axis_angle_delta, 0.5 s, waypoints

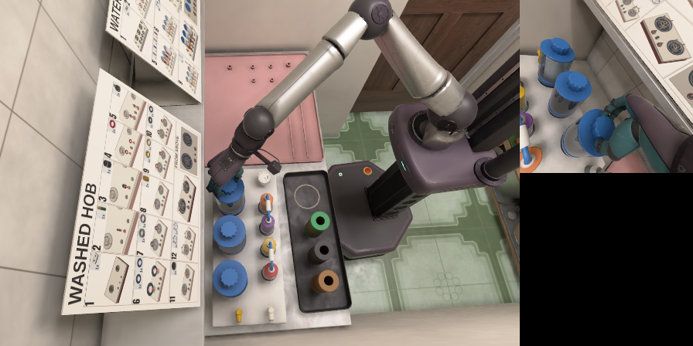R 682 80 1019, 0 0 -100, 88 48 0, 40, tips 15 19 124, 24 74 125, 5 74 125, -10 42 56, -22 41 51. Base. Camera 666 402 1881, -8 -37 -92, -99 14 3

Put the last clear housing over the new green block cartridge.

position: 0.0 0.1 -1.1; gripper: 2.6; thumb: 0.2 2.9 -0.8; index: -0.2 -1.4 -0.3; middle: 0.0 -1.3 -0.4; ring: -0.1 0.0 0.1; little: 0.0 0.0 0.0
base: 0.0 0.0 0.0
